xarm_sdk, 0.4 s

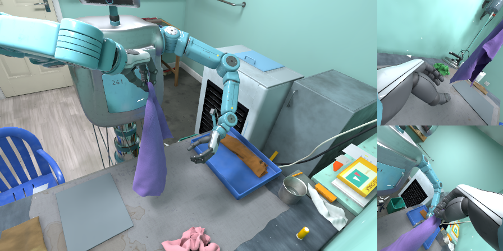R 465 -60 519, -11 31 -94, -40 86 33, 0, tips 11 46 123, 20 50 125, 4 55 127. L 479 124 178, -28 -87 -40, -95 31 0, 35, tips 15 -22 124, 21 -71 125, 4 -71 125. Base. Camera 945 -253 814, -62 46 -64, 53 84 9
right.set_servo_cartesian([464.8, -59.8, 518.6, 160.8, 1.9, -155.5])
right.set_gripper_position(0)
right.move_thumb(11.3, 45.6, 123.2)
right.move_index(20.0, 49.6, 124.7)
right.move_middle(4.1, 55.4, 126.8)
left.set_servo_cartesian([478.7, 124.3, 177.7, 179.3, -66.6, -107.2])
left.set_gripper_position(306)
left.move_thumb(14.7, -21.7, 124.2)
left.move_index(21.1, -71.3, 124.9)
left.move_middle(4.2, -71.1, 125.3)
base.move(0.0, 0.0, 0.0)

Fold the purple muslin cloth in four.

right.set_servo_cartesian([460.0, -60.1, 518.9, 167.4, 8.1, -144.8])
right.move_thumb(18.1, 65.6, 114.4)
right.move_index(19.5, 36.6, 118.5)
right.move_middle(4.8, 44.9, 121.6)
left.set_servo_cartesian([483.5, 124.3, 175.9, 178.8, -69.2, -112.7])
left.move_thumb(14.6, -21.8, 124.2)
left.move_index(21.1, -71.4, 124.9)
left.move_middle(4.2, -71.2, 125.3)
